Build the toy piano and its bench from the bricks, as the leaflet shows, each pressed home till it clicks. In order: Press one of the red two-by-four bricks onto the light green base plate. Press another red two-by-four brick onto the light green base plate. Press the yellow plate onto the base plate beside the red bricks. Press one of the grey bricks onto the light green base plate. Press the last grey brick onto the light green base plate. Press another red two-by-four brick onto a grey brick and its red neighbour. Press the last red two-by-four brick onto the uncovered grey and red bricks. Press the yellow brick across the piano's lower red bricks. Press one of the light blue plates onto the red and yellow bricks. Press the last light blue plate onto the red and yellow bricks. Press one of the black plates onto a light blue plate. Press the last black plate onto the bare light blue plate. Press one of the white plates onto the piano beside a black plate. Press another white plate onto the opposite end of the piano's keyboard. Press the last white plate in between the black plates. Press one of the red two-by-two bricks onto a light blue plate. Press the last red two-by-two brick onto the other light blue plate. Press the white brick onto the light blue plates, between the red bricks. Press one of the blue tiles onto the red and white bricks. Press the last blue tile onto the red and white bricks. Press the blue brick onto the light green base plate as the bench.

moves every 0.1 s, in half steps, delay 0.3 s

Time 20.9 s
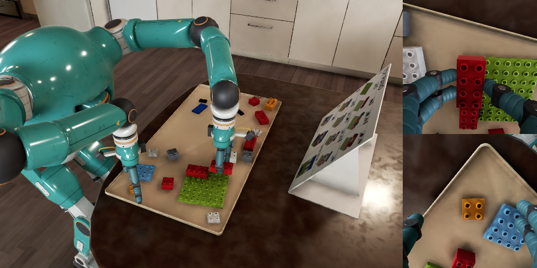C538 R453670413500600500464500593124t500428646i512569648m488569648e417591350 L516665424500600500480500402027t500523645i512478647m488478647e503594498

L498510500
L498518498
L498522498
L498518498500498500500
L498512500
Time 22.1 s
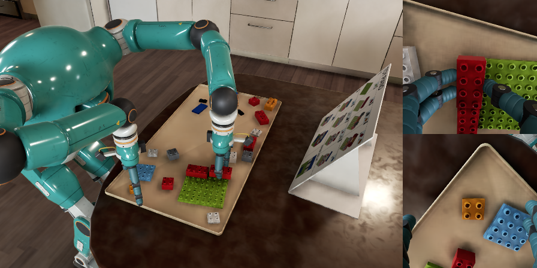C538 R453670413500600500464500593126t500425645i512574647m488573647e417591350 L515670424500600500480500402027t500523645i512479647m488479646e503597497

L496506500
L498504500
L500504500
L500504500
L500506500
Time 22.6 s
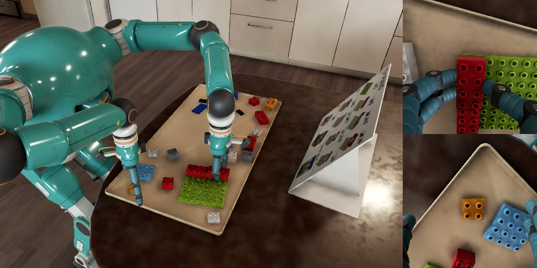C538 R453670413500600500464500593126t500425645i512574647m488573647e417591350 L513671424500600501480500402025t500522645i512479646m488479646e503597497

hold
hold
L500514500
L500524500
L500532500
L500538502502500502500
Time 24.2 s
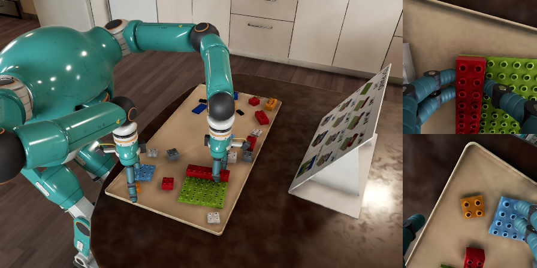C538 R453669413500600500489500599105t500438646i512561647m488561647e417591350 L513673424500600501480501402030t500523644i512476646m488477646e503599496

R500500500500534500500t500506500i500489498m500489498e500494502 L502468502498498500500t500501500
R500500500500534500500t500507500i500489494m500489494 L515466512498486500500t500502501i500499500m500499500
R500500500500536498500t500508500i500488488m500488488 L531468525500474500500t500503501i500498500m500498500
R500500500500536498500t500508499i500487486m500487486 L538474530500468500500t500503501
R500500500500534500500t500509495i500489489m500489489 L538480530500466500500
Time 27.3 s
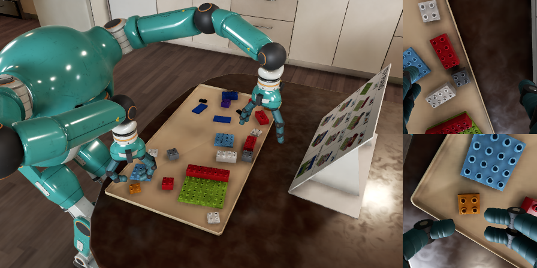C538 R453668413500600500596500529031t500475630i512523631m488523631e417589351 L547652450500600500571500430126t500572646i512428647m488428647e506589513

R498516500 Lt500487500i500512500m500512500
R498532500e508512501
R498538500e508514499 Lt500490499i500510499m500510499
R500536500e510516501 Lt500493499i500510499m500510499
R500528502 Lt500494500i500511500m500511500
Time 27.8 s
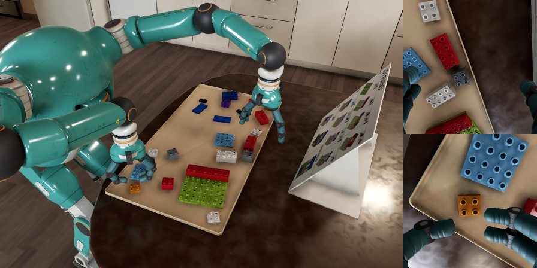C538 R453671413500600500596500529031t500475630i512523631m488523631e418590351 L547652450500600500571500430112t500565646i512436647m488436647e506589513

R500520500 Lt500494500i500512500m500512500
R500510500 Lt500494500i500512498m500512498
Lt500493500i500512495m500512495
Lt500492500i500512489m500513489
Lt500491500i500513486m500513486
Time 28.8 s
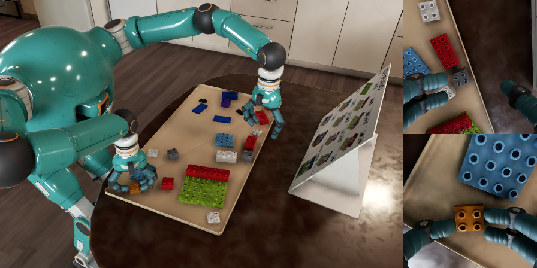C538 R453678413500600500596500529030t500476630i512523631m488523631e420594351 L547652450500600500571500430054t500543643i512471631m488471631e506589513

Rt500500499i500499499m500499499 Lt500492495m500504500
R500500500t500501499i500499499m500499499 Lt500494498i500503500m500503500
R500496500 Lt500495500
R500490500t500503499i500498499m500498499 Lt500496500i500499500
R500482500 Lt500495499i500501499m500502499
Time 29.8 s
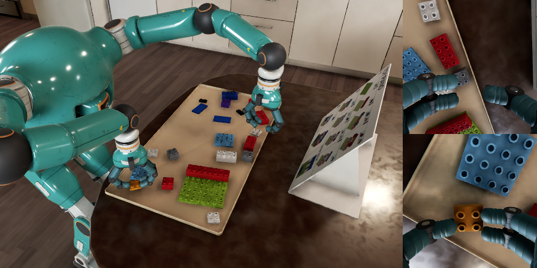C538 R456673413500600500596500527025t500477630i512520631m488520631e420591352 L547652450500600500571500430025t500523629i512480630m488481630e506589513

R587490506502526500500
R589496508502526500500
R589500508500526500500
R587504506500526498500
R585508507500524498500
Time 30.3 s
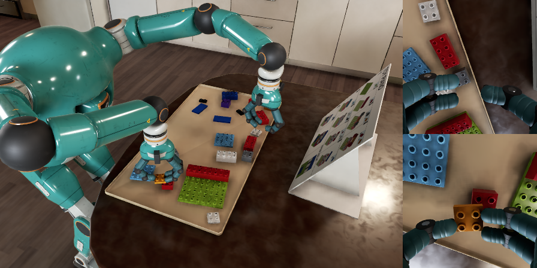C538 R477669414499600501600501506025t500477630i512520631m488520631e431591359 L547652450500600500571500430023t500520629i512481631m488480630e506589513

R575510506500520498500e541514540
R563510505500518500500e537508540
R549508503500514498500 L500500500
R532508502500510498500
R516508500 L500502500
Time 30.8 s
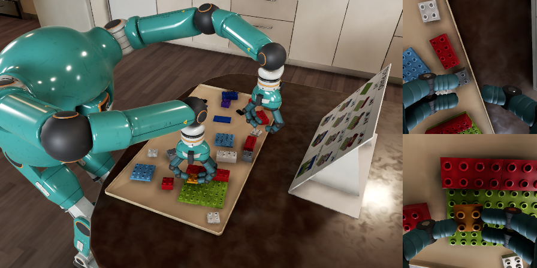C538 R499671416499600500599501484025t500477630i512520631m488520631e443595370 L547652450500600500571500430023t500521629i512480631m488480630e506589513

hold
hold
R502504504
R505510506498500500500
R505512508498500502500
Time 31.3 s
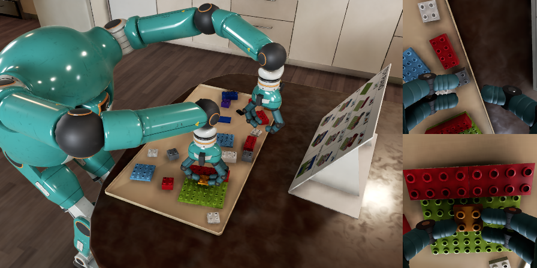C538 R504673416500600500598500480025t500477630i512520631m488520631e445596373 L547652450500600500571500430023t500521629i512480631m488480630e506589513

R505510506
R502508504
R500504502
R500504502
hold
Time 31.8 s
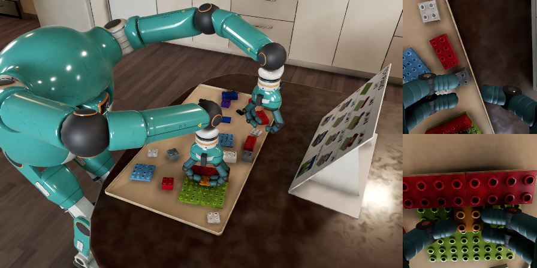C538 R505675418499600500598501480025t500477630i512520631m488520631e447598375 L547652450500600500571500430023t500521629i512480631m488480630e506589513

R500504500
R500504500
R500504500
hold
hold
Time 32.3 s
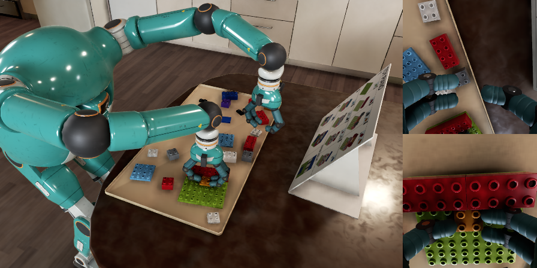C538 R505676418499600500598501480025t500477630i512520631m488520631e447599375 L547652450500600500571500430023t500521629i512480631m488480630e506589513

Rt500501499i500499500m500499500
Rt500500499i500500501m500500501
Rt500498500i500502500m500502500
Rt500497500i500503500m500503500
Rt500495501i500505500m500505500
Rt500496500i500505500m500505500
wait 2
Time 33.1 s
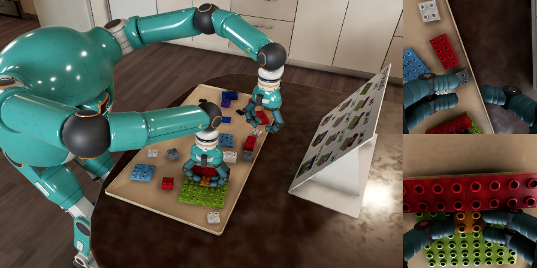C538 R505676418499600500598501480030t500475630i512522631m488522631e447599375 L547652450500600500571500430023t500521629i512480631m488480630e506589513

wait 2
R500498500
hold
R500496500
R500496500
R500490500t500501500
R500482500
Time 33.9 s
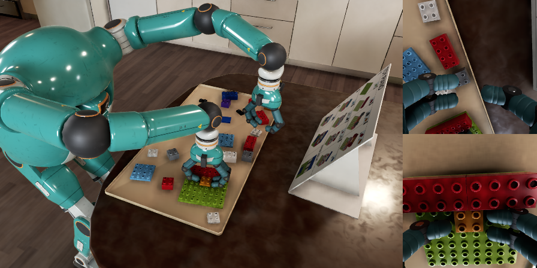C538 R505676418499600499598501480037t500472629i512526631m488526631e447599375 L547652450500600500571500430023t500521629i512480631m488480630e506589513

R486484502500500504500
R460494506503500510500
R459504509503500510500
R478510504503500506500
R494514501
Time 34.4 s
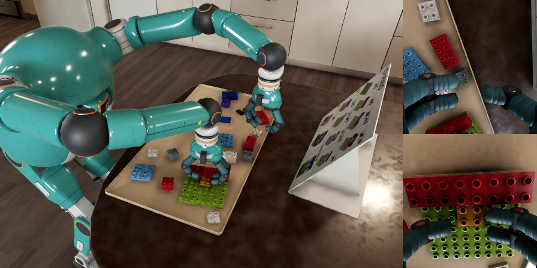C538 R502673418497600500598503480036t500473629i512526631m488526631e446597374 L547652450500600500571500430023t500521629i512480631m488480630e506589513

R498516500
R498522500
R498526500i500502501
R496526500m500502502
Ri500503503m500503503
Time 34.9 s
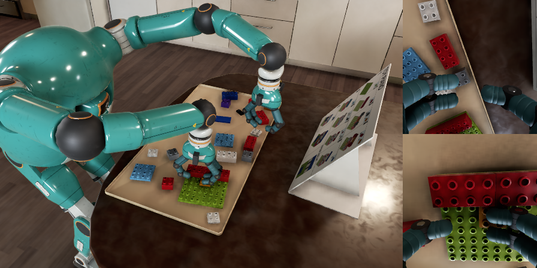C538 R498675419494600502598506480035t500473629i512524629m488525630e445599373 L547652451500600500571500430023t500521629i512480631m488480630e506589513

Ri500504504m500504504
Ri500505505m500505504
Rm500505505
R494522501i500506505m500505505
Ri500506506m500506506
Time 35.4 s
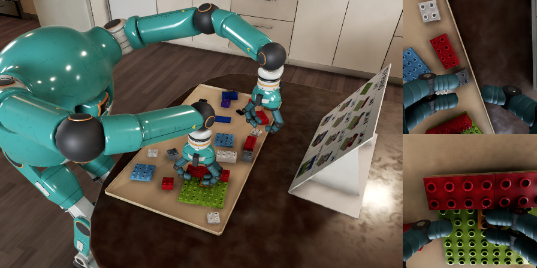C538 R498676419495600502598505480034t500473629i512524628m488524628e445599372 L547652451500600500571500430023t500521629i512480631m488480630e506589513

R496516500t500506500i500498503m500498503e505498508 L498508498500494500500
R496506500i500497503m500497503e505494508 L491520495500484500500
R498496500m500496501 L485532494500474500500
R498488498t500500499i500500501m500499500 L479540492502468500500
R488482497500492500500t500505497i500496498m500496498 L475540491500466500500
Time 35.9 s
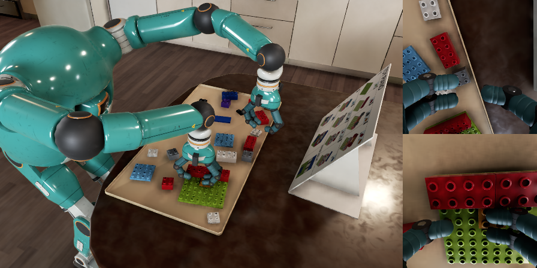C538 R498675419495600502598505480030t500477629i512523630m488523630e445597373 L546654450500600499575500434023t500521629i512480631m488480630e506590514

R467482494500482498500t500510495i500491496m500492497 L475544491500466500500
R452486487500474498500t500500501i500498500m500499501 L477540493500468500500
R444488486500470498500t500500501i500498500m500498500 L481532492500472500500
R440490485500470498500t500494503i500503502m500503502 L487524495500480500500e500502498
R440492485500470498500 L494512499e500498496
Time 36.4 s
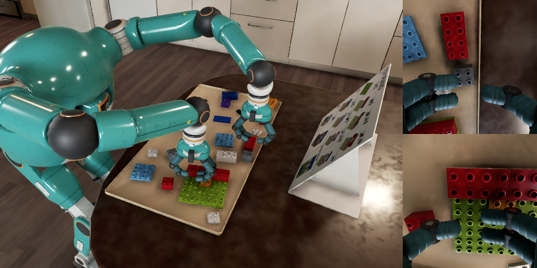C538 R492672418495600501600505492015t500484626i512517628m488517629e441595368 L539665448500600500592500460023t500521629i512480631m488480630e507593514

R440492485500468498500 Le500498498
R438494487500468498500
R440494487500470498500
R444494486500472498500
R452494487502474498500
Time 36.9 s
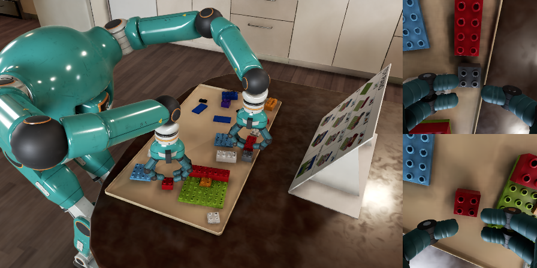C538 R475669414498600500598502521024t500479629i512519630m488519630e430591359 L538668447500600500595500469023t500521629i512480631m488480630e507593514

R465496490502480498500
R477498495500488500500
hold
hold
hold
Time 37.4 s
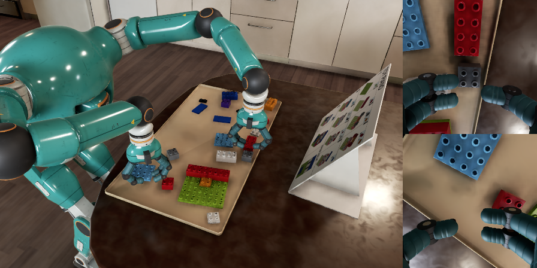C538 R463668411500600500591500541024t500479629i512519630m488520630e421590352 L538668447500600500595500469023t500521629i512480631m488480630e507593514

L498518498500498500500
L498536498
L498534500
L500520500
hold
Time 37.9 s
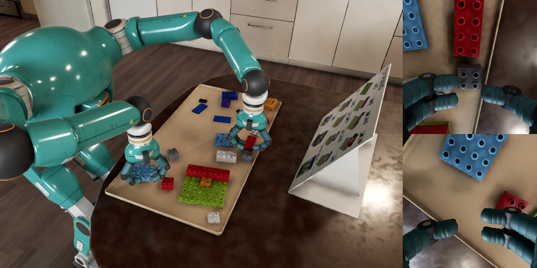C538 R463668411500600500591500542024t500479629i512519630m488520630e421590352 L537672447500600500595500469023t500521629i512480631m488480630e507595513

hold
hold
L500504500t500495500i500505500m500504500
L500506500
Li500505500m500504500
Lt500501500i500501500m500500501
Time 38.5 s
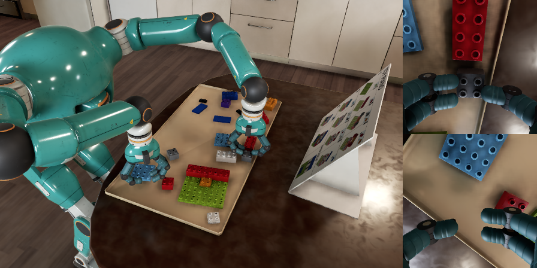C538 R463668411500600500591500542024t500479629i512519630m488520630e421590352 L537675447500600500595500469023t500520629i512480631m488480630e507596513

Lt500499498i500502498m500501499
L502500500t500497498i500504498m500503499
L502492500t500497498i500503499m500502499
L498484498t500496498m500502499
L491476489500498500500t500495498i500504499m500503499
L483470476
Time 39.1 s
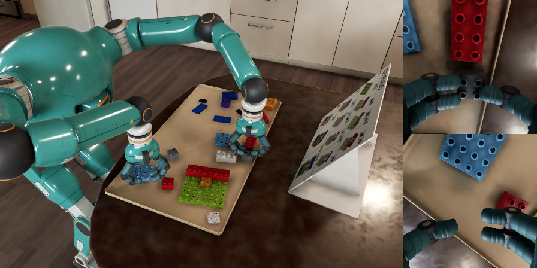C538 R463668411500600500591500542024t500479629i512519630m488520630e421590352 L537675447500600500595500469018t500519629i512483631m488483630e507596513

L473468457500496500500t500494497i500505498m500504498
L463470442500494500500
L454478433500494500500
L451482425500494500500
L449492423500492500500
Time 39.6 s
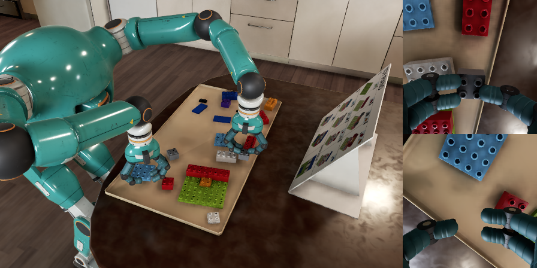C538 R463668411500600500591500542024t500479629i512519630m488520630e421590352 L532667438500600500596500473018t500518630i512483631m488483631e505593507

L451500425500492500500
L459508436e473506443
Re498494500 L468518451498496500500e479508454
L481526470
L490526485
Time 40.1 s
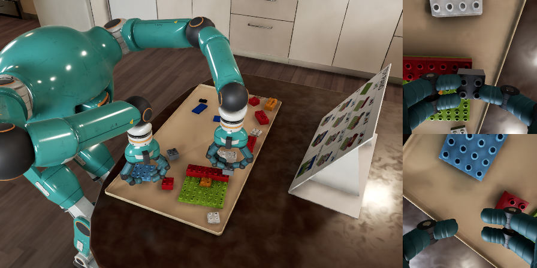C538 R463668411500600500591500542024t500479629i512519630m488520630e421591352 L518666419500600501598500478018t500518630i512483631m488483631e499593489

L497516494
hold
L500500500
hold
hold
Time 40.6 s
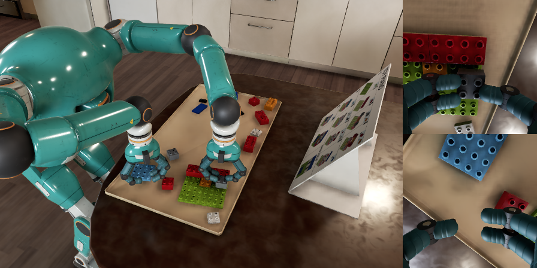C538 R463668411500600500591500542024t500479629i512519630m488520630e421590353 L515670414500600500598500480018t500518630i512483631m488483631e497596485

L501506506502498500500
L501510510504498500500
L501510508
L500506504
L500504502
L500504502
L500504500
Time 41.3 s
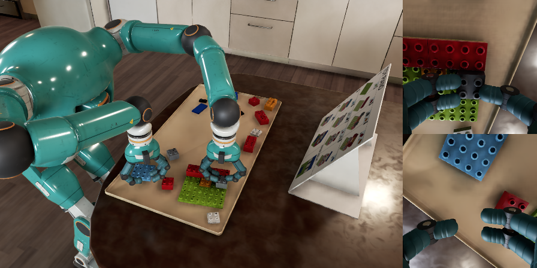C538 R463668411500600500591500542024t500479629i512519630m488520630e421590353 L516672415500600501598500480018t500518630i512483631m488483631e497596486

L500504500
L500504500
hold
hold
L500512500
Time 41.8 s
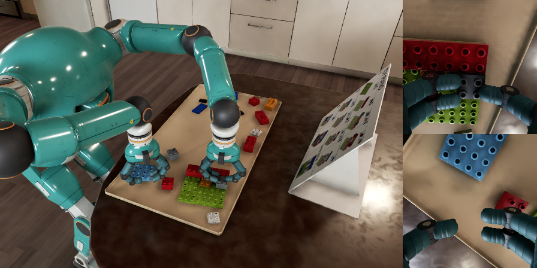C538 R463668411500600500591500542024t500479629i512519630m488520630e421590353 L516673416500600501598500480018t500518630i512483631m488483630e497597486

L500520500
L500524500
L502524500502500502500
L500524500
L500524500
hold
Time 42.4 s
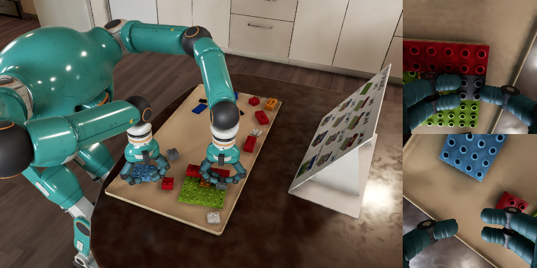C538 R463668411500600500591500542024t500479629i512519630m488520630e421590353 L516674416500600501598500481019t500518629i512483630m488482629e497598485

hold
R507502511 L500512500t500497500i500503500m500503500
R513502529 L500504500t500500501i500501500m500501500
R519500546 L500502500t500502500i500499500m500498500
R523498560 L500500500t500503500i500497500m500497500
R528500571
R531500581e565500559 L500496500
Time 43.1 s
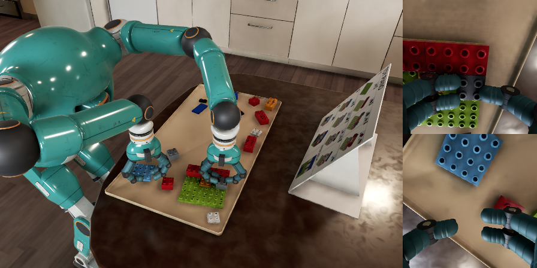C538 R465668415500600500591500542024t500479629i512519630m488520630e426590356 L516674416499600502598501481019t500519629i512483630m488482630e497598485

R529500583e562496566 L500486500
R529500581e556498566 L500478504t500501500i500499500
R526500572e545502557 L511482525500496500500m500499500
R523500560e533502547 L523488548500492500500t500501501i500499501m500499501
R517500544 L534494569498490500500t500501501i500499501
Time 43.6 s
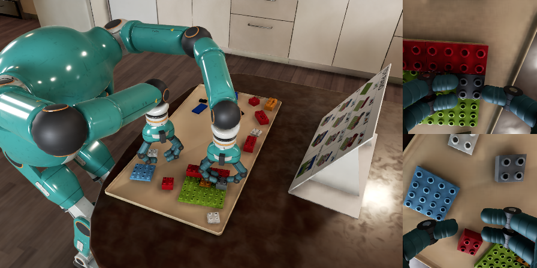C538 R472668436500600499591501542024t500479629i512519630m488520630e443590373 L516672416499600502598501480024t500521629i512480630m488480630e497596486

R512500531 L537496582498488500500m500499501
R506500515 L540498590500488500500i500499500
L542498590500488500500
L542500590500486500500
L542500590500486500500
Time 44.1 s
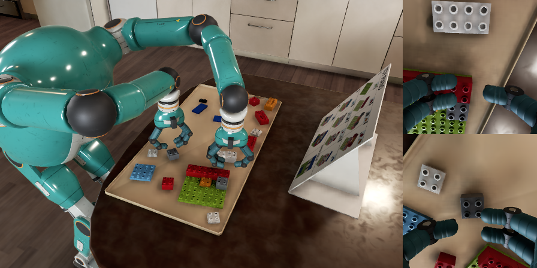C538 R477668449500600499591501542024t500479629i512519630m488520630e450591383 L523670433499600501599501489027t500523629i512479631m488478631e504591504

L542498590500486500500
L542498590500488500500
L542500590500488500500
L542500590500486500500e495492563
L542498590500486500500
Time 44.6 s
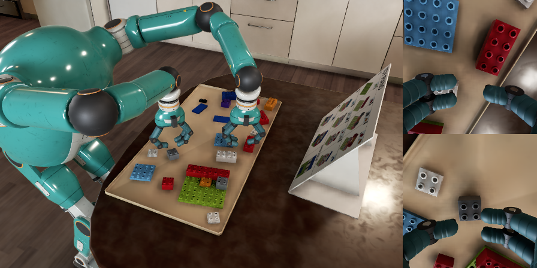C538 R477668449500600500591500542024t500479629i512519630m488520630e450591382 L535669457500600500600500502027t500523630i512478630m488478631e507590526

L542496588500488500500
L542500590500488500500
L540500586500488500500
L535500575500488500500
L529498563500490500500
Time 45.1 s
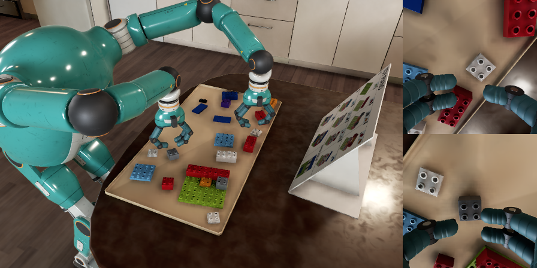C538 R477668449500600500591500542024t500479629i512519630m488520630e450591382 L546669480500600500599500513027t500523630i512478630m488478631e506589540

L521498546502494500500
L515500530502496500500
L508500515
hold
L500500500
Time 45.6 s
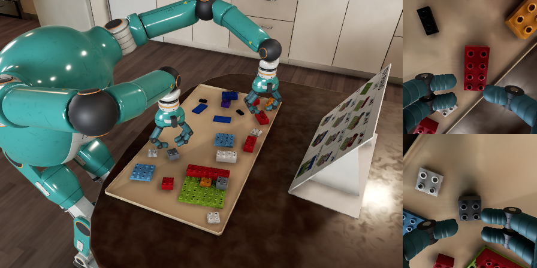C538 R477668449500600500591500542024t500479629i512519630m488520630e450591382 L555668500500600500597500522027t500523630i512478630m488478631e503591551

hold
R500504502
R500518502 Lt500497499i500502499m500502499
R500532502 Lt500498500i500502500m500502500
R500528500 Lt500497499i500502499m500502499
R500520500 Lt500495498i500504499m500504499
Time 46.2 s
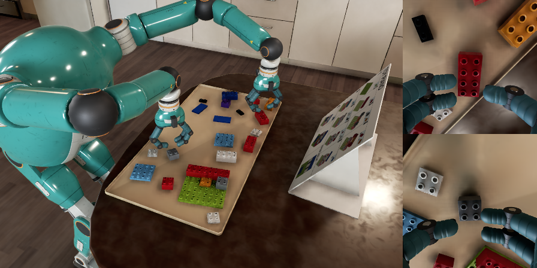C538 R477669449500600500591500542024t500479629i512519630m488520630e450592383 L556668501500600500597500523027t500523630i512478630m488478631e503591551

Lt500501500i500500501m500500501
Lt500502501i500500501m500499501
R500500500
Lt500501501m500499500
Rt500506500i500496500m500496500 L500502500
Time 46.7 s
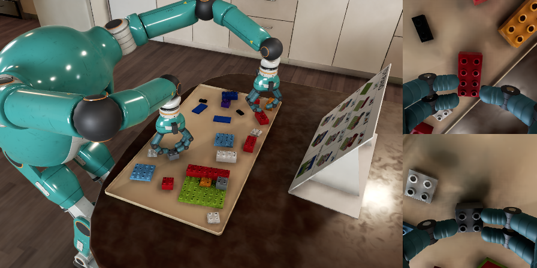C538 R477674449500600500591500542024t500479629i512519630m488520630e451595383 L556668501500600500597500523021t500519628i512481630m488481630e503591551

R500502500m500495500 L498518500
R500504498t500506500i500495500 L498532500
R500506500t500499500i500499500m500499500 L500530500
Rt500501499i500498499m500498499 L500520500
Rt500502498i500497498m500497498 L500510500
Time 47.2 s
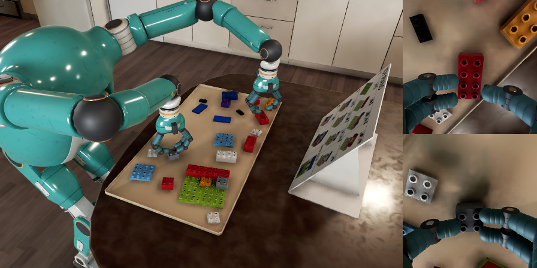C538 R477674449500600500591500542019t500482630i512518631m488518631e451595383 L556672501500600500597500523024t500521630i512480631m488480631e504593551

R500502500
R500494498
R500486498502502500500t500503500
R505474487502508500500t500502500i500498500m500498500
R513466474500516500500t500503500i500498500m500498500
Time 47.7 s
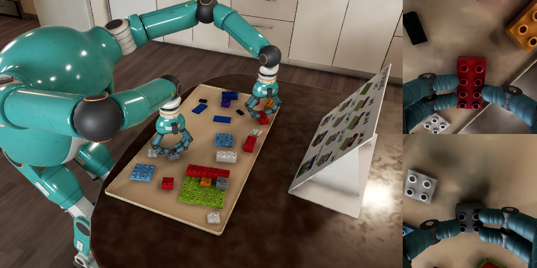C538 R477674449500600500591500542015t500483628i512516630m488515630e451595383 L556675501500600500597500523024t500521630i512480631m488480631e504594550

R517474470500520500500t500503501i500497501m500496501
R508490483i500496501
Rt500503501i500496501m500496501
R500500500t500503501i500496501m500495501
Rt500503501i500495500m500495500
